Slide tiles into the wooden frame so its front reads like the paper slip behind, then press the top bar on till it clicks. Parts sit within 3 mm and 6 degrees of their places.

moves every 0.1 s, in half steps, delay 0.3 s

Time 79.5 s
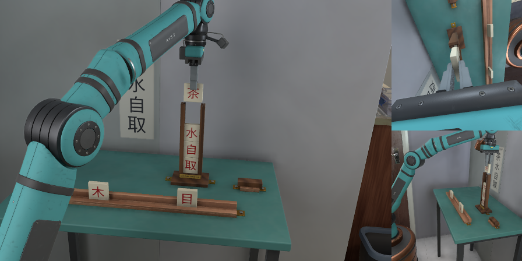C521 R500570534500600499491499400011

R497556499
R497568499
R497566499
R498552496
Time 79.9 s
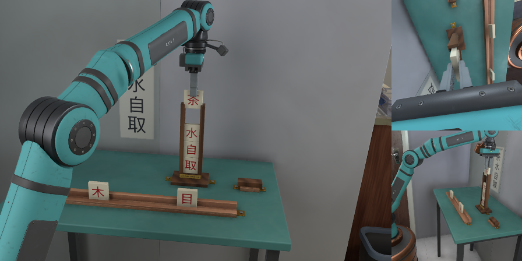C521 R500576534500600500491500400011

R498530496
hold
hold
hold
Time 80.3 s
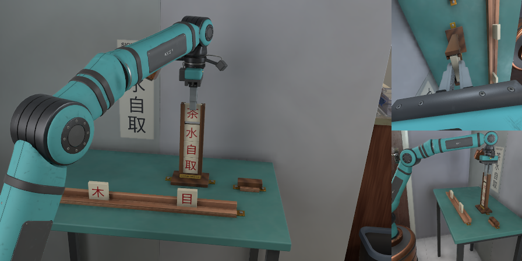C521 R500585534500600499491499400011

hold
R497496497500500500540
R497496497500500500540
R497496499500500500540
R497498499500500500540
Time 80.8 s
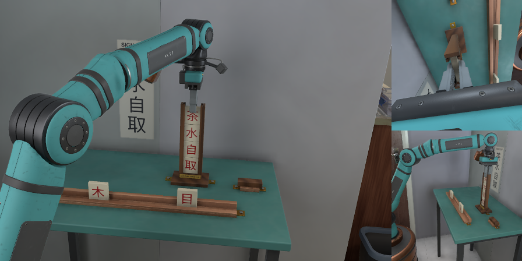C521 R500587534500600500491500400013

R497498499500500500540
R497498497500500500526
hold
hold
